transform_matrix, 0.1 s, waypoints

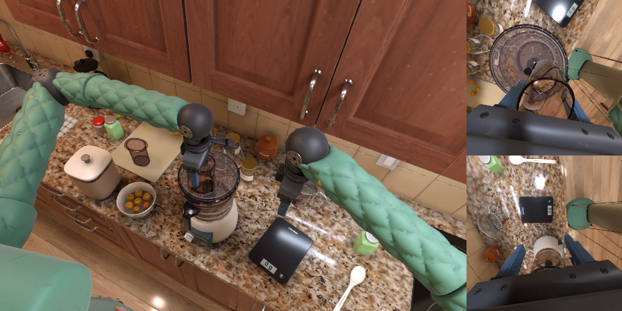R 564 -253 432, 0 0 -100, -100 1 0, 78. L 560 13 390, 0 0 -100, -99 -15 0, 71. Camera 150 -266 1092, 57 24 -79, 43 -90 3
right matrix: -0.014 -1.000 -0.002 0.564 -1.000 0.014 0.000 -0.253 0.000 0.002 -1.000 0.432; gripper: 0.078
left matrix: 0.154 -0.988 -0.003 0.560 -0.988 -0.154 0.002 0.013 -0.002 0.003 -1.000 0.390; gripper: 0.071

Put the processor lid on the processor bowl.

right matrix: -0.014 -1.000 -0.002 0.565 -1.000 0.014 -0.002 -0.250 0.002 0.001 -1.000 0.432
left matrix: 0.155 -0.988 -0.001 0.559 -0.988 -0.155 0.000 0.016 0.000 0.001 -1.000 0.390; gripper: 0.061
